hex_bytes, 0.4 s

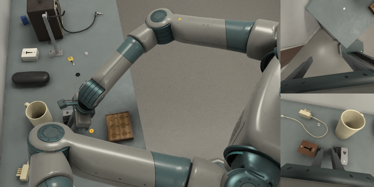R -283 1073 524, -45 89 -8, -19 0 98, 30. L -67 811 -17, 0 100 0, 47 0 88, 128. Base. Camera 1909, -1 84 54, 100 1 0

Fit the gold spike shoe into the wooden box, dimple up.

7A27EA74F800800800C44800800800800800800000800800800
